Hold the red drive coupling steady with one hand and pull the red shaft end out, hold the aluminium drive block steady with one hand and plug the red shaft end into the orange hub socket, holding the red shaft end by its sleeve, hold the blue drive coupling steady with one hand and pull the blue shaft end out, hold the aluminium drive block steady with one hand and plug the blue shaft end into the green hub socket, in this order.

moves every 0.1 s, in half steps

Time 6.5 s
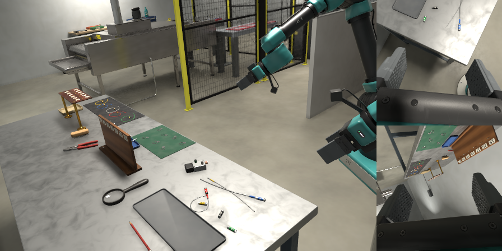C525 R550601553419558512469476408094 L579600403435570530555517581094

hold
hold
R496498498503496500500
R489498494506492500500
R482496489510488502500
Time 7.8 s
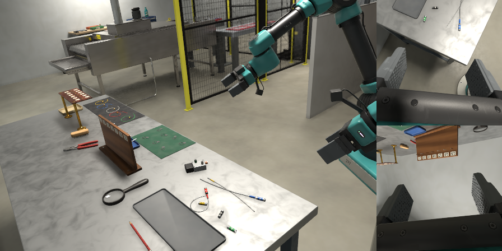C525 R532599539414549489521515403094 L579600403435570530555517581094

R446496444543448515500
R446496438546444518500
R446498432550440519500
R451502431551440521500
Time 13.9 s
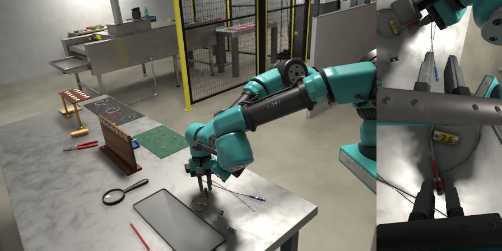C525 R501665459502597476400500492019 L517632438490571570567453558020

R502518496
R500510497
hold
hold
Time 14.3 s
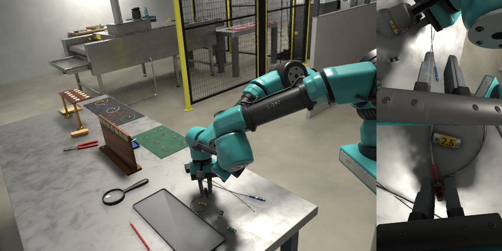C525 R502667459502597477400500492019 L517632438490571570567453558020

R500504500500500500481
hold
hold
hold
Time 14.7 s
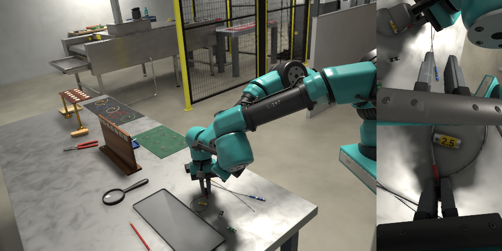C525 R502667459502597477400500492009 L517632438490571570567453558020

hold
hold
R500494500 L503496492497504508500
R500480500 L507490480494510517500
R501458499499504499500 L511480468487518531500
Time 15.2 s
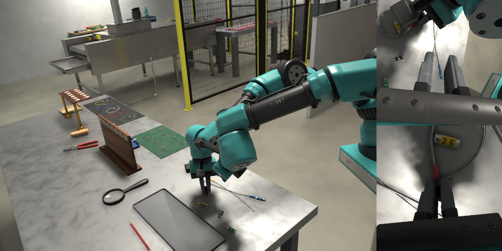C525 R502664459502597477400500492009 L518630435487572568573461555020

R501442499500510497500 L513478461481526542500
R503430500503524492500 L512476462478530547500
R504430499505538487500 L506482471478530550500
R506426500503546486500 L500486479478532553500
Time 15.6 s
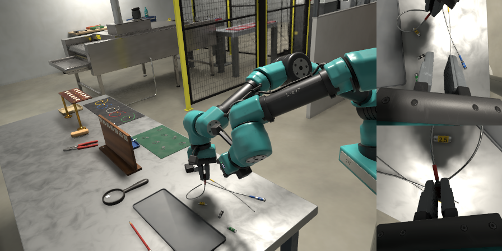C525 R503649458504597478401507514009 L520626428474576560592499540020

R507432499503546486500 L495492488476532551500
R504450499503536489500 L486500499476530551500
R503468497503524492500 L480506510478532553500
R500486500 L474512521478532553500
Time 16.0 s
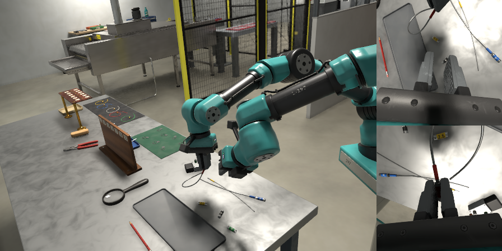C525 R503640458506598479408513536009 L517626428461573556592536518020

L470516530476532551500
R500500500 L463522539478530550500
L458526546480528546500
L460530545484520536500
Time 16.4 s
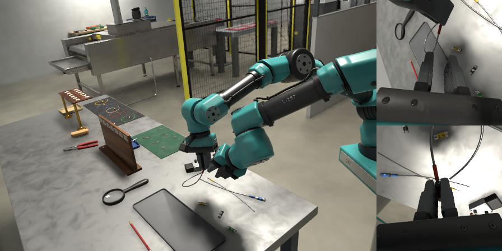C525 R503640458506598479408514536009 L509631437447564555571570487020

L466530539490514522500
L473524527497508511500
L485514516498502504500
L494506505
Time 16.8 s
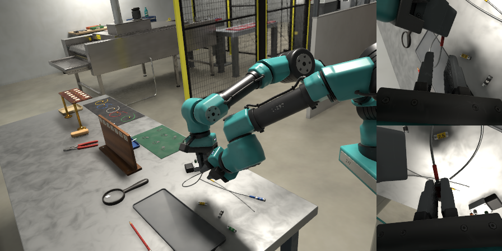C525 R503640458506598479408514536009 L504635442444562555565574482020

hold
hold
hold
L496506504
L490514507501500499500
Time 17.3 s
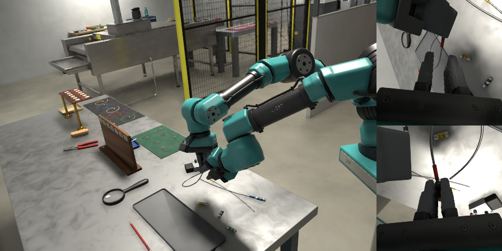C525 R503640458506598479408514536009 L503636443444562555565574482020

L485522511
L481524515501498499500
L479522516
L482520516
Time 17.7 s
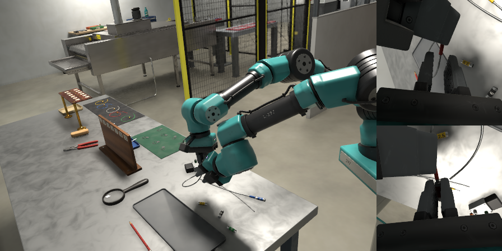C525 R503640458506598479408514536009 L499641446444562555566574483020

L488514511500500500500
L494510508
L497502503
L499500501
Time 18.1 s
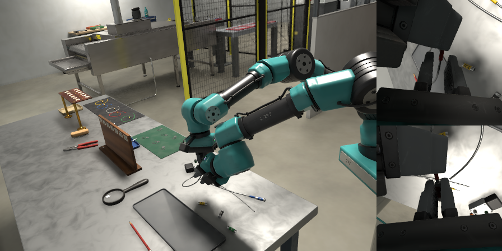C525 R503640458506598479408514536009 L498643447445562555566573483020

L500500500500500500480
hold
hold
hold
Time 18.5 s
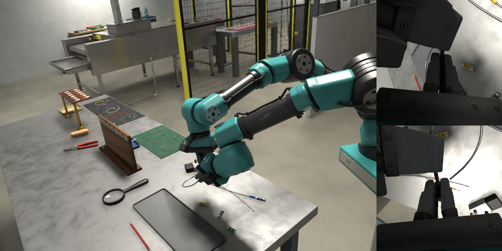C525 R503640458506598479408514536009 L498643447445562555566573483005

hold
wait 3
L499500499
L497500497
L496502493
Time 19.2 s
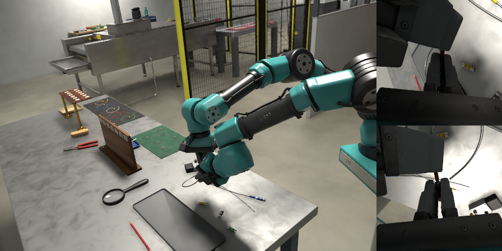C525 R503640458506598479408514536009 L498643447445562555566573483004

L496502490
L495502486
L494502481
L492502480
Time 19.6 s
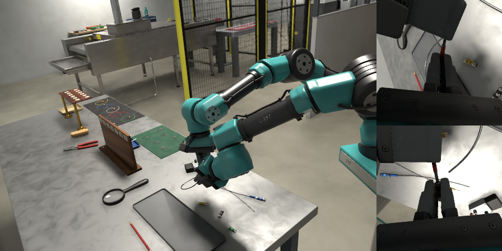C525 R503640458506598479408514536009 L497643444445562555566573483004

L494502484
L495502488
L498502491
L499500496
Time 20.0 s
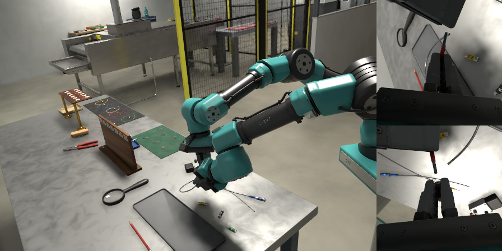C525 R503640458506598479408514536009 L496644442445562555566573483004

hold
hold
hold
L510498502505496493500
L522494504511490485500
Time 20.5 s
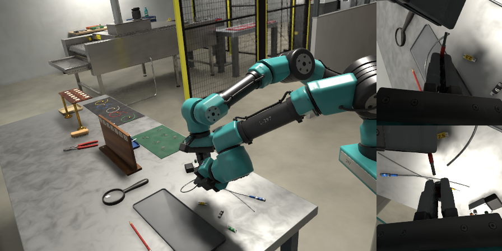C525 R503640458506598479408514536009 L497643442446563556569571486004

L538490506522484474500
L552488512530478465500
L560488518534474458500
L564488526536474454500
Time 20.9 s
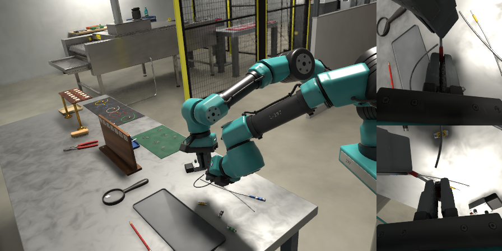C525 R504640459507598480408514536009 L508640444451563560585551516007

L562494530538476452500
L561496534538476452500
L558498537536476454500
L551496538537474455500
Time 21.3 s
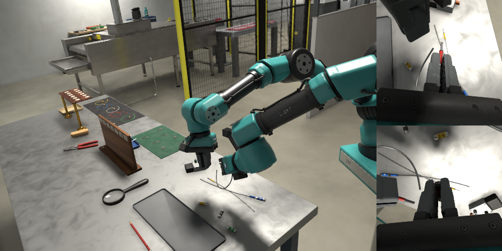C525 R503640458506598479408514536009 L520639451459560569590512543004

L548500540537474455500
L545500543537474455500
L540502547537474455500
R500502500 L540506553537472455500
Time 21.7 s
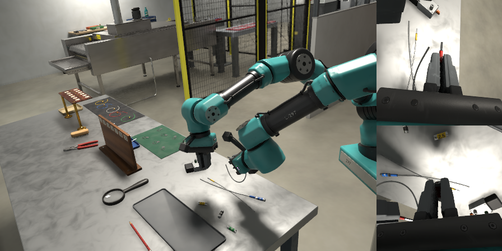C525 R503640458506598479408514536009 L530639461464553577575468558004

R499514501500492503500 L538508557537472455500
R497530500498482507500 L534508561537472455500
R496554501497466511500 L528512564537474455500
R494574503497454514500 L528516566537474455500
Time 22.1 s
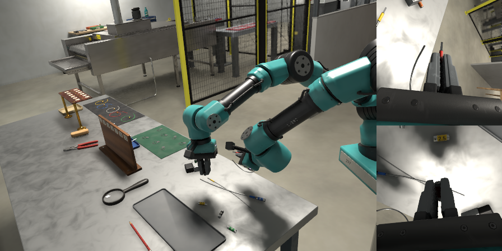C525 R503648458504598478402508518009 L537642475463543582546431557004

R491584502497452514500 L527520571539472454500
R494578500495458513500 L524518573537472455500
R497562500497474508500 L519520574534474458500
R499546501498488504500 L515522573534476461500
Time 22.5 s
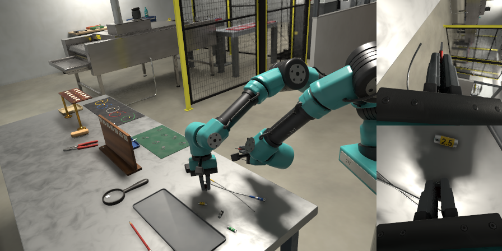C525 R502664458502597477400501493009 L542646491458534584508409541004

R499528501500496503500 L510518553527482470500
R500518500501498501510 L508512536517488480500
L505504517
L501502504501498499500
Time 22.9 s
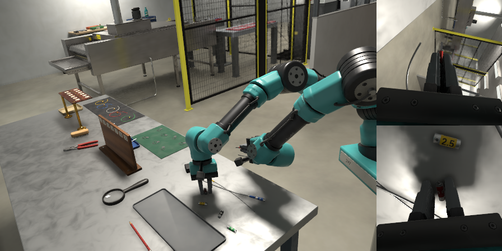C525 R502667459502597477400500491019 L543648497456531584493405531004

R500500500
hold
hold
R500492503
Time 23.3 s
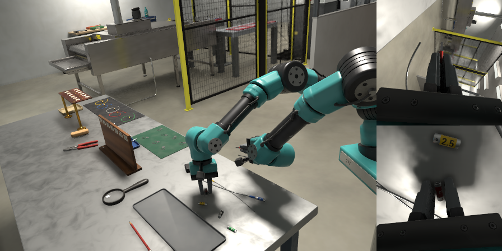C525 R502667459502597477400500491019 L543648497455530584493405531004

R500480506500500500540
R499466511500496500540
R499458520503488503540
R500464533505472509535
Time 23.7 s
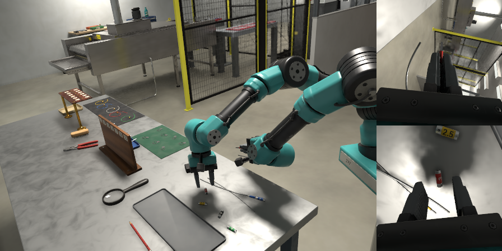C525 R501660462502598479401498485045 L543648497455530584493405531004

R502476541508456512500
R501484548511446515500
R501488548513440515500
R501488551515438516500
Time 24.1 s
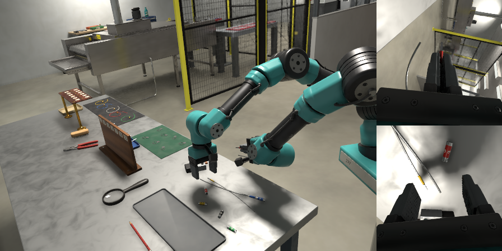C525 R502656472498599487417491446066 L543648497455530584493405531004

R501488551512438516500
R500488554512438516500
R499490552512440516500
R501488548512440516500
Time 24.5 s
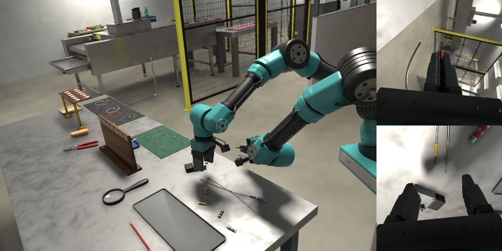C525 R502654484490599493451489413066 L543648497455530584493405531004

R501488548513438518500
R501488551513438518500
R499490550512440516500
R499492547512442516500
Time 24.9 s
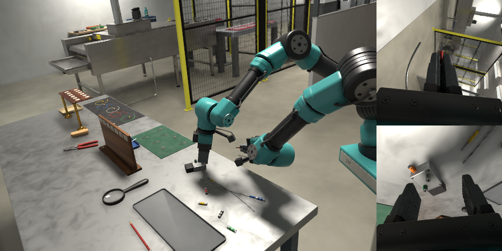C525 R502651494480598496497495400066 L543648497455530584493405531004

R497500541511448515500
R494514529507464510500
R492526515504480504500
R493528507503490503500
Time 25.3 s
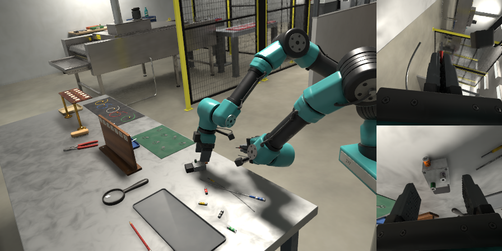C525 R501655500475597495521500402066 L543648497455530584493405531004

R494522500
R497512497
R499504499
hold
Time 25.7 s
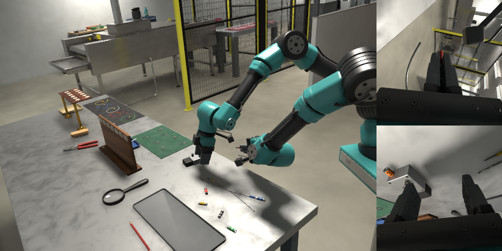C525 R500657500474596495521500402066 L543648497455530584493405531004

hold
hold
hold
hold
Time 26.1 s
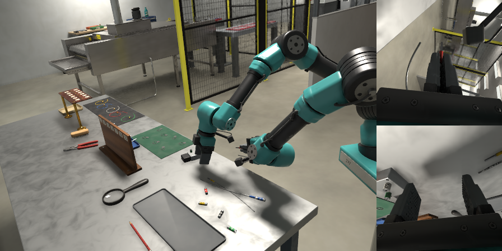C525 R500657500474596495521500402066 L543648497455530584493405531004

R497500503500508500500 L484500504501496507500
R497500506500520500500 L463500507504492516500
R495498510499536499500 L439498510506486527500
R494496514499548499500 L423496511507482534500
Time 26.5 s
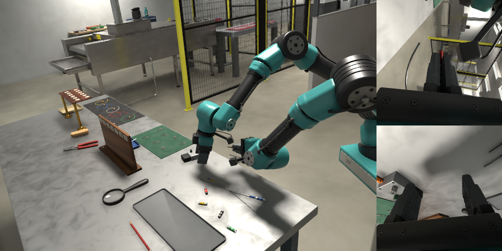C525 R499657501474597499501500400066 L533648499445521581505404528004

R492496518500556500500 L433498510506484530500
R492496518499560501500 L453498505503488521500
R492496518499562501500 L476498503502492511500
R493496520500562500500
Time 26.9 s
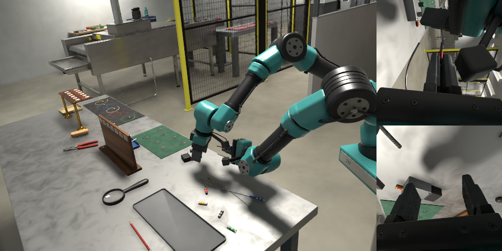C525 R498656505476597510457499409066 L525648500437511577516405527004

R495496518500560500500 L500500500
R495498515500560500500
R494496517500562500500
R494496517500562500500
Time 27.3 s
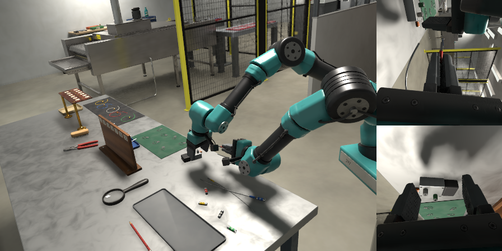C525 R496655509483597520422499438066 L525648500437511577516405527004

R495496518500560500500
R496498517500560500500
R494496517500560500500
R495498515500560500500
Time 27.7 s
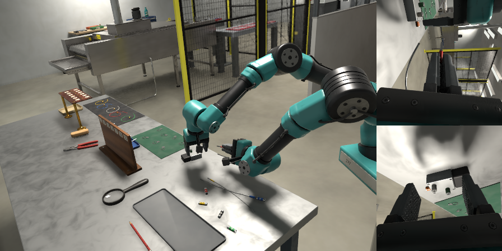C525 R495654512494597525402499479066 L525648500437512577516405527004

R495496515500560500500
R495496515499560501500
R495498515500560500500
R495496515500560500500
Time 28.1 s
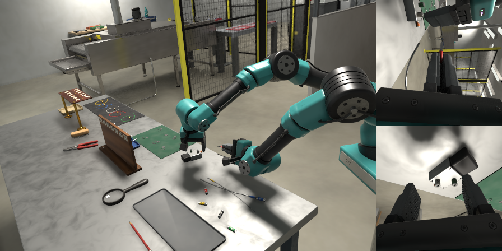C525 R494654516505597525403499525066 L525648500437512577516405527004

R495498513500562500500
R497496514500560500500
R494498514499560499500
R494496514499560501500
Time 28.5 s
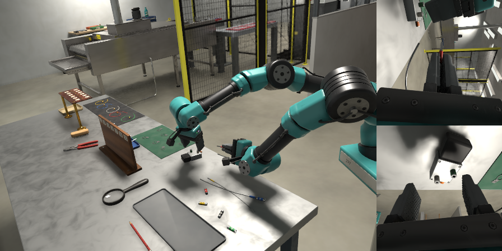C525 R493653519516597519424500565066 L525648500437512577516405527004

R495498513499560501500
R495498513500556500500
R497508511499546499500
R501516510500534500500
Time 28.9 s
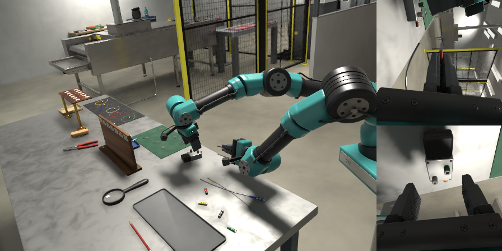C525 R492653521522597511454500589066 L525648500437512577516405527004

R504520507500518500500
R503518503500506500500
hold
hold
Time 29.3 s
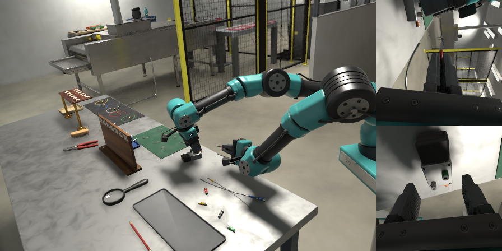C525 R493656522522597510459500591066 L525648500437512577516405527004

hold
R501508501500502500500
R504516502
R506526503499504499500
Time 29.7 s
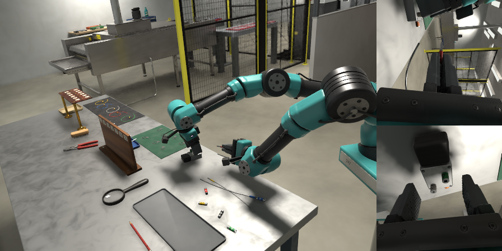C525 R494659522523597510460500592066 L525648500437512577516405527004

R506532503499504499500
R507534505
R507530502500502500500
R506522503
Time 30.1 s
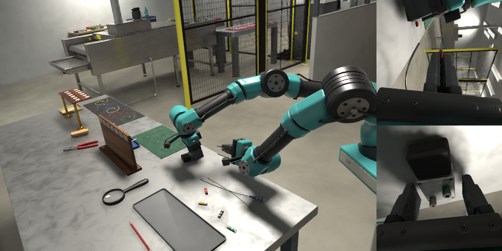C525 R495666523524597509463500593066 L525648500437512577516405527004

R503514503
R501506501
hold
R500500500500500500460
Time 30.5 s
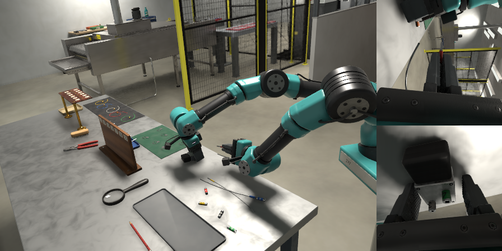C525 R495667523523597509463500593066 L525648500437512577516405527004

R500500500500500500460
R500500500500500500460
R500500500500500500460
R500500500500500500460
